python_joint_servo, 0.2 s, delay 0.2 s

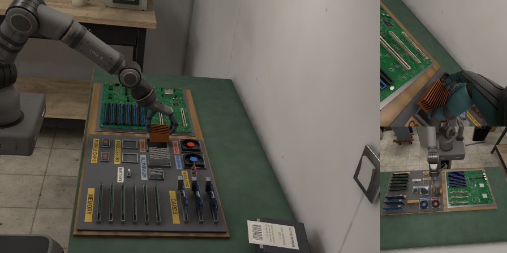R joints 48 29 40 102 -22 19 1, 559 -93 66, 0 0 -100, 100 1 0, 52, tips 13 6 105, 20 71 105, 6 71 105. Torso joints 543. Base. Camera 410 -1322 798, 17 85 -49, 98 -12 13
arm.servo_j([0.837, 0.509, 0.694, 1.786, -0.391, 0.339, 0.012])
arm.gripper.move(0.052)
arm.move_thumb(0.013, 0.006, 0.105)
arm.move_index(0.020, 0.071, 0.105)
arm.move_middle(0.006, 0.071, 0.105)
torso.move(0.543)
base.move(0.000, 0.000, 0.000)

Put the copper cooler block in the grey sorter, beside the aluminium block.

arm.servo_j([0.898, 0.539, 0.717, 1.778, -0.380, 0.337, -0.051])
arm.gripper.move(0.037)
arm.move_thumb(0.014, 0.030, 0.101)
arm.move_index(0.019, 0.059, 0.104)
arm.move_middle(0.005, 0.058, 0.102)
